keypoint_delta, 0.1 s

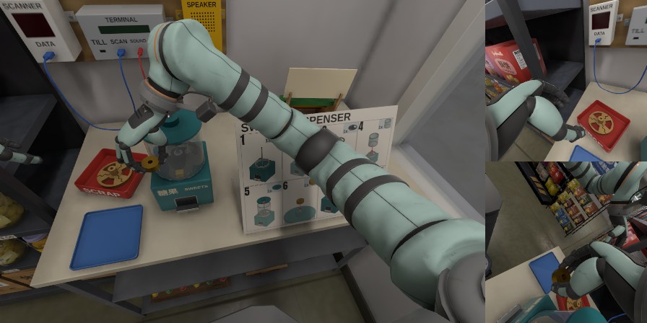R -157 310 260, 0 100 0, -87 0 -49, 23, tips 12 20 104, 18 55 105, 3 56 105. L -369 289 257, 26 82 51, 90 -1 -44, 46, tips 13 -10 105, 18 -68 105, 3 -69 105. Base. Head -19 42. Camera 567, 3 75 66, 100 -4 0

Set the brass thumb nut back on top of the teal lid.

R498463529484499496513499504t501516496i498490497m500495498 L500500500504499498496500502t500500500i500500500m500500500 B500500500 E501500
